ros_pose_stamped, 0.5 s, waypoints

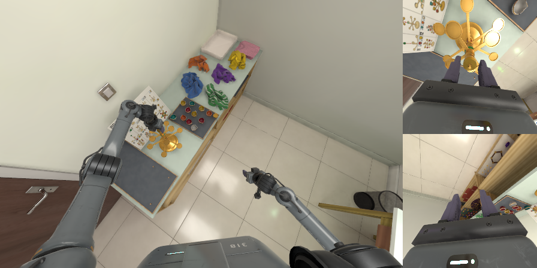R 266 -300 235, 35 1 -94, 0 100 1, 46. L 581 232 282, 0 -1 -100, -31 -95 1, 42. Base. Head -6 69. Camera 216 -6 1079, 36 -4 -93, -10 -99 0
right_pose: {position: {x: 0.2660, y: -0.3000, z: 0.2349}, orientation: {x: 0.000, y: 0.984, z: 0.003, w: 0.176}}
right_gripper: {position: 0.0457}
left_pose: {position: {x: 0.5809, y: 0.2324, z: 0.2822}, orientation: {x: 0.987, y: -0.158, z: 0.000, w: 0.003}}
left_gripper: {position: 0.0417}
base: {forward: 0.0000, left: 0.0000, turn_left: 0.000}
head: {pan: -0.101, tilt: 1.200}

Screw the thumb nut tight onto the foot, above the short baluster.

right_pose: {position: {x: 0.2659, y: -0.3000, z: 0.2351}, orientation: {x: 0.000, y: 0.984, z: 0.003, w: 0.176}}
left_pose: {position: {x: 0.5805, y: 0.2320, z: 0.2807}, orientation: {x: 0.937, y: 0.348, z: -0.001, w: 0.001}}
head: {pan: -0.098, tilt: 1.200}
